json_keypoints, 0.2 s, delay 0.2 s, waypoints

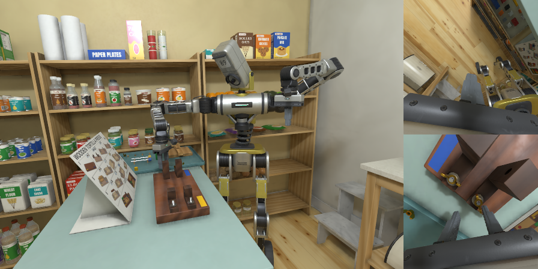R 364 -401 73, 0 0 -100, 99 -17 0, 46. L 380 200 288, 0 0 -100, -48 -88 0, 0. Base. Camera 1345 5 439, -96 -19 -20, -19 98 -4
{"right": {"points": [364.1, -401.0, 193.0, 331.4, -395.7, 73.1, 396.2, -407.0, 73.0]}, "left": {"points": [380.0, 199.6, 407.6, 375.3, 191.1, 287.5, 384.8, 208.7, 287.6]}, "base": [0.0, 0.0, 0.000]}

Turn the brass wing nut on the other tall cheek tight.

{"right": {"points": [339.6, -388.7, 192.5, 307.2, -383.3, 72.5, 372.2, -393.4, 72.6]}, "left": {"points": [379.9, 198.8, 407.5, 375.1, 190.6, 287.5, 384.7, 208.2, 287.5]}}
